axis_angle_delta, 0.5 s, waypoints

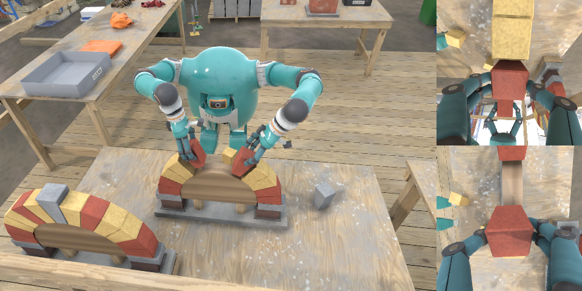R 609 -19 1110, 0 24 -97, 100 2 0, 51, tips 0 -34 145, 12 34 147, -12 34 146. L 619 179 1117, -2 -55 -84, 100 -2 -1, 51, tips 0 34 145, 12 -34 146, -12 -34 146. Base. Camera 1307 199 1795, -72 -13 -68, -14 99 -4

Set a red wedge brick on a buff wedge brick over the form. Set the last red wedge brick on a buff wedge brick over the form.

right position: 0.8 -0.7 -2.0; rotation: -0.07 -0.27 -0.96 1.5; gripper: 3.5; thumb: 0.0 3.1 -1.1; index: 0.0 -2.5 -0.6; middle: 0.0 -2.5 -0.6
left position: -0.1 0.2 -0.5; rotation: -0.73 -0.68 0.01 0.1; gripper: 3.6; thumb: 0.0 -3.1 -1.1; index: 0.0 2.5 -0.6; middle: 0.0 2.4 -0.6
base: 0.0 0.0 0.0
